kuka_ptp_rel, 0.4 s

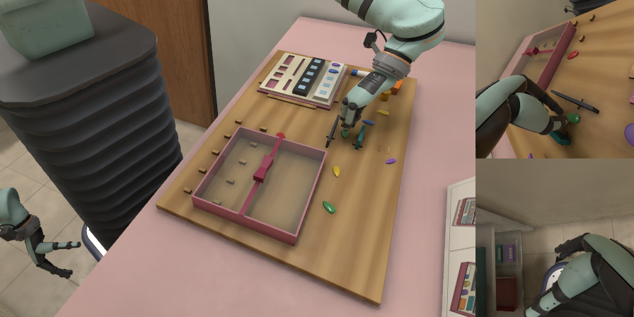R joints -28 13 -19 65 -143 1 -79, 136 -236 551, 67 57 -47, -5 -60 -80, 81, tips 13 -10 103, 18 89 104, 3 90 105. L joints 49 44 -41 47 131 -99 -71, 509 311 846, 0 0 -100, 16 99 0, 0, tips 13 -31 104, 13 -47 106, 5 -37 62. Torso joints 313. Base. Camera 661 -176 1255, -47 48 -74, 74 68 -2

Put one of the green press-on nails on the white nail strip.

L: PTP_REL {A1 -1.01, A2 -0.95, A3 0.25, A4 -1.28, A5 -1.05, A6 1.06, A7 -1.99}
